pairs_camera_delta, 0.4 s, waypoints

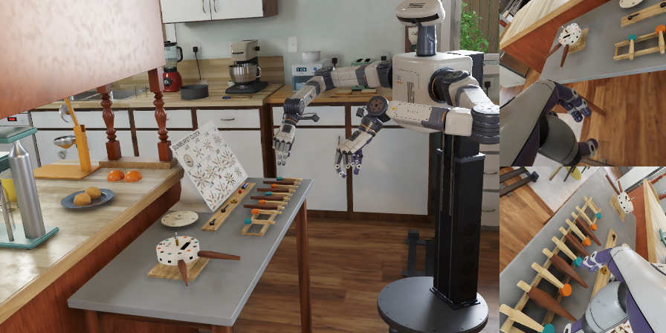R 145 -35 2268, -12 93 36, -29 31 -91, 95, tips 15 -9 124, 24 100 126, 6 103 125, -10 40 66, -21 39 60. L 322 17 1774, 7 95 30, 96 -15 25, 32, tips 15 -24 124, 24 -70 125, 6 -70 125, -10 -40 66, -21 -39 59. Base. Camera 1593, -8 -95 -30

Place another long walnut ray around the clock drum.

R: position x=+6 y=+60 z=+19 grip=-39 thumb thumb_x=+0 thumb_y=+20 thumb_z=+0 index index_x=+0 index_y=-21 index_z=+0 middle middle_x=+0 middle_y=-21 middle_z=+0 ring ring_x=+0 ring_y=+1 ring_z=+1 little little_x=+0 little_y=+0 little_z=+0 | L: position x=+0 y=+0 z=+0 grip=+1 thumb thumb_x=+0 thumb_y=+0 thumb_z=+0 index index_x=+0 index_y=+1 index_z=+0 middle middle_x=+0 middle_y=+1 middle_z=+0 ring ring_x=+0 ring_y=+0 ring_z=+0 little little_x=-1 little_y=+0 little_z=+0 | base forward=+0 left=+0 turn_left=+0.0
